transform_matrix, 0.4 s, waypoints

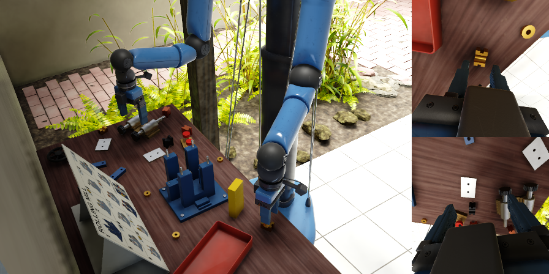R 440 -298 982, 0 0 -100, 0 -100 0, 94. L 483 294 861, 0 0 -100, -100 -5 0, 40. Base. Camera 1221 696 1778, -61 -52 -60, -60 79 -7
right matrix: 1.000 -0.001 0.000 0.440 -0.001 -1.000 0.000 -0.298 0.000 0.000 -1.000 0.982; gripper: 0.094
left matrix: 0.050 -0.999 0.003 0.483 -0.999 -0.050 0.003 0.294 -0.003 -0.003 -1.000 0.861; gripper: 0.040
base: 0.000 0.000 0.000

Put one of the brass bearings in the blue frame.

left matrix: 0.044 -0.999 0.002 0.483 -0.999 -0.044 -0.003 0.293 0.003 -0.002 -1.000 0.827
